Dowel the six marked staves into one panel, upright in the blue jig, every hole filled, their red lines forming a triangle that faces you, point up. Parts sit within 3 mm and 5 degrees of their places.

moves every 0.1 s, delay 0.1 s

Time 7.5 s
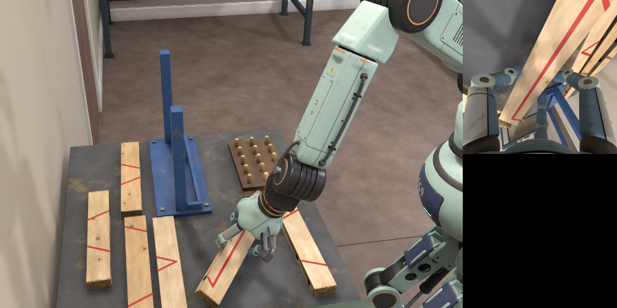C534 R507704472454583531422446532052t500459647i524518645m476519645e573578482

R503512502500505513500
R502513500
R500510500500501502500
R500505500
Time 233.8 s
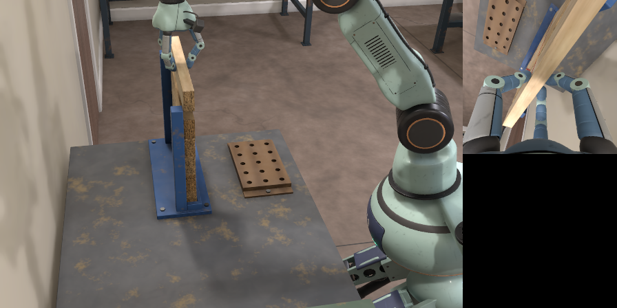C534 R472642552503600500402503480023t500476646i512511643m488511644e555588536

R500510500
R500509500
R500505500
hold
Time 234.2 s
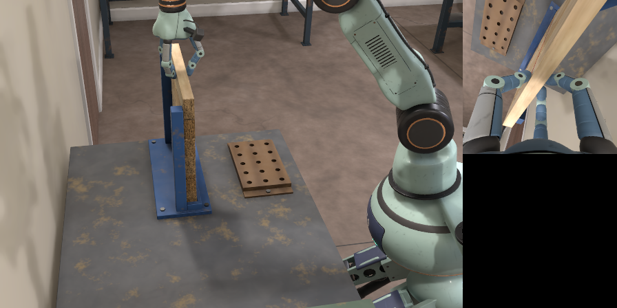C534 R472646552503600499402503480023t500476646i512511643m488511644e556588536

hold
hold
R501500500t500508497i497496498m503495498
Rt500503499i499498499m501498499
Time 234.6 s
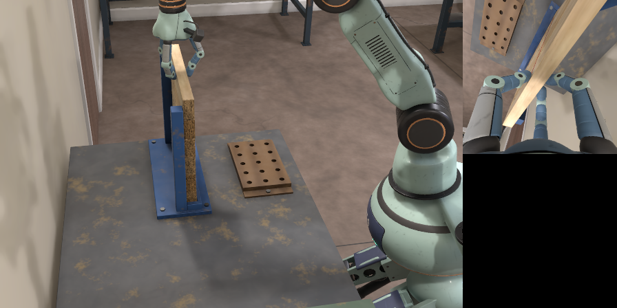C534 R472646552503600499402503480023t500476646i512511643m488511644e556588536

R500499500t500499500i501500500m499501500
Rt500497500i503501500m497502500
Rt500495499i505502500m495502500
Rt500483500i521510502m481509502
Rt500485500i521509502m480508502
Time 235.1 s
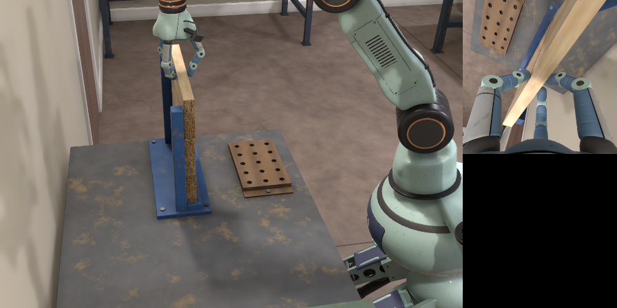C534 R472646552503600499402503480032t500470646i516513644m484513644e556588536

Rt500491500i516507502m484506502
Rt500498500
Ri503501501m496501501
hold
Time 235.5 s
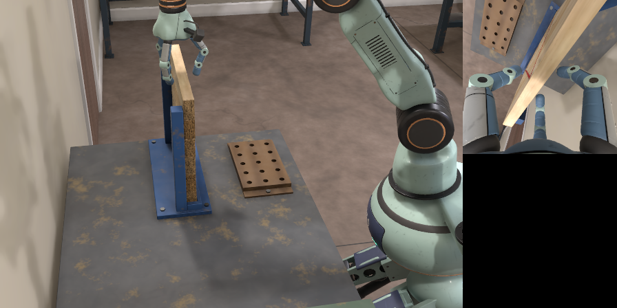C534 R472646552503600499402503480066t500458646i534521646m466520646e556588536

hold
Ri501500500
R500498500
R500495500
R500487500
R502479501
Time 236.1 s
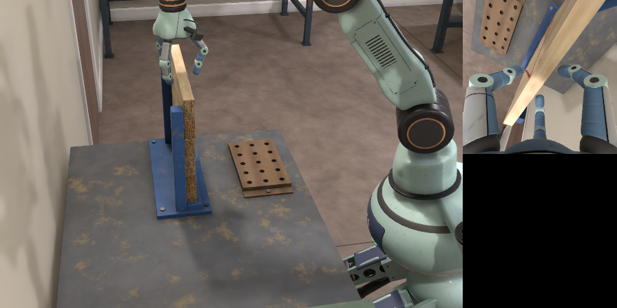C534 R472645552503600499402503480068t500458646i536521647m464521647e556588536

R509473502
R519472504
R534479506
R544487508
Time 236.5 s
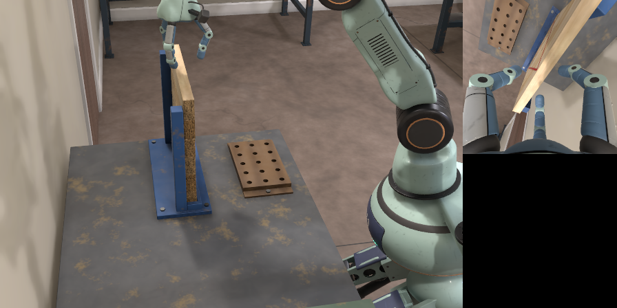C534 R476634553503600499402502480068t500458646i536521647m464521647e559586536

R547491509
R545493508500500499500
R534495506
R522496504
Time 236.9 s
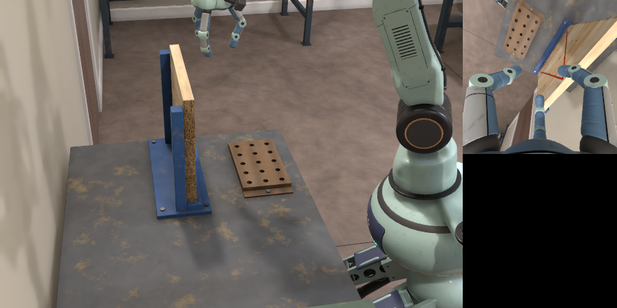C534 R495630557502600499402502480068t500458646i536521647m464521647e578575534

R510498502
R503499501
hold
hold
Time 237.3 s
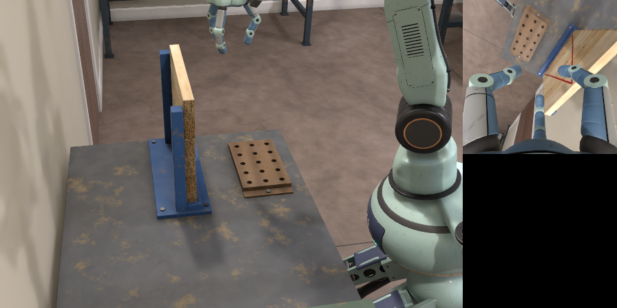C534 R501629558503600499402503480068t500458646i536521647m464521647e583574532

hold
hold
hold
hold
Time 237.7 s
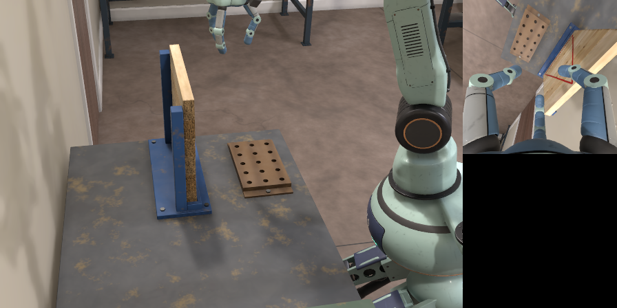C534 R501629558503600499402503480068t500458646i536521647m464521647e583574532

hold
hold
hold
hold
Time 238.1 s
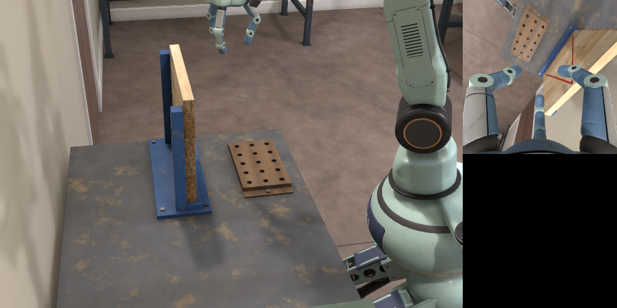C534 R501629558503600499402503480068t500458646i536521647m464521647e583574532

done
